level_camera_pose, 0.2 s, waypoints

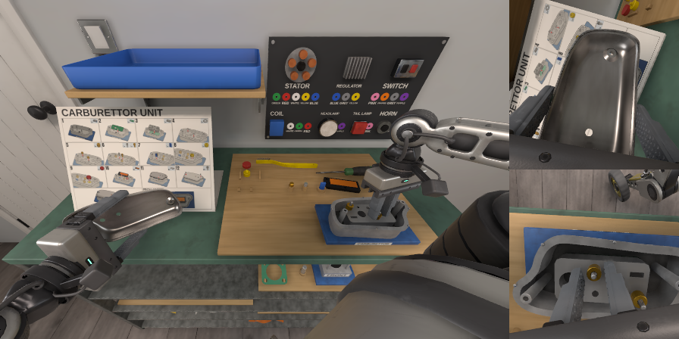R 302 365 275, 4 99 -16, -96 0 -28, 24. L -258 318 231, 18 20 96, 11 97 -23, 89. Base. Head -33 40. Camera 454, 0 64 77, 100 0 0
R576591319504599484404500472024 L435579308518520596511597477089 B500500500 E500500

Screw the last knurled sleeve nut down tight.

R576591318500600498405500470024 L435579308518520596511597477079
